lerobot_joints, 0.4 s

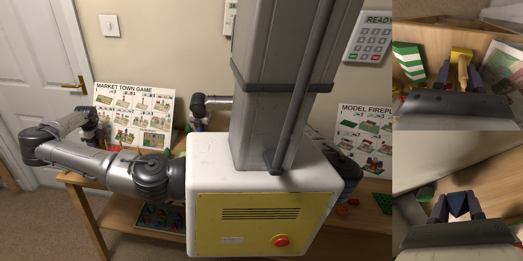R joints 91 0 -95 78 72 -89 102, 568 84 75, 32 -13 -94, -38 -92 0, 39. L joints 99 75 -113 79 -85 77 -102, 484 603 23, 0 0 -100, 96 -26 0, 33. Torso joints 425. Base. Camera -351 141 676, 83 -3 -56, -2 -100 1
{"right_j1.pos": 90.8, "right_j2.pos": 0.2, "right_j3.pos": -95.2, "right_j4.pos": 78.4, "right_j5.pos": 72.0, "right_j6.pos": -88.8, "right_j7.pos": 101.5, "right_grip.pos": 42, "left_j1.pos": 99.0, "left_j2.pos": 74.8, "left_j3.pos": -113.1, "left_j4.pos": 78.9, "left_j5.pos": -84.8, "left_j6.pos": 76.6, "left_j7.pos": -102.3, "left_grip.pos": 36, "t1.pos": 424.6, "forward.pos": 0.0, "left.pos": 0.0, "turn_left.pos": 0.0}

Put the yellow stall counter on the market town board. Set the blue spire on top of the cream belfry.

{"right_j1.pos": 97.6, "right_j2.pos": 6.3, "right_j3.pos": -90.4, "right_j4.pos": 97.7, "right_j5.pos": 78.5, "right_j6.pos": -95.5, "right_j7.pos": 107.1, "right_grip.pos": 33, "left_j1.pos": 99.3, "left_j2.pos": 75.0, "left_j3.pos": -113.1, "left_j4.pos": 79.0, "left_j5.pos": -84.9, "left_j6.pos": 76.9, "left_j7.pos": -102.3, "left_grip.pos": 25, "t1.pos": 421.7, "forward.pos": 0.0, "left.pos": 0.0, "turn_left.pos": 0.0}
